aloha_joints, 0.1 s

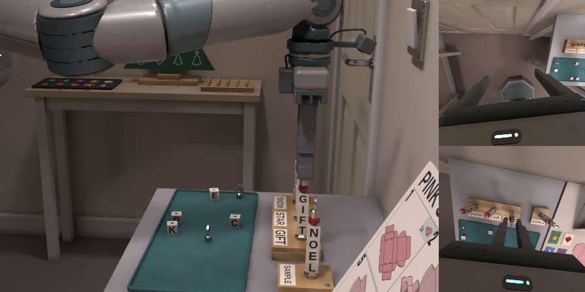R joints 84 51 -73 64 -99 99 -160, 701 -524 146, 0 0 -100, -15 -99 0, 24. L joints 109 7 -94 63 108 -97 57, 691 -3 314, 0 0 -100, 0 -100 0, 128. Torso joints 650. Camera 485 -1440 468, 8 95 -29, 100 -9 0
[1.905, 0.123, -1.639, 1.104, 1.878, -1.695, 0.991, 1.00, 1.459, 0.893, -1.276, 1.109, -1.735, 1.721, -2.795, 0.18, 0.650]

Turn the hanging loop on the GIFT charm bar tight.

[1.905, 0.123, -1.639, 1.104, 1.878, -1.695, 0.991, 1.00, 1.461, 0.891, -1.276, 1.105, -1.734, 1.723, -2.797, 0.00, 0.650]
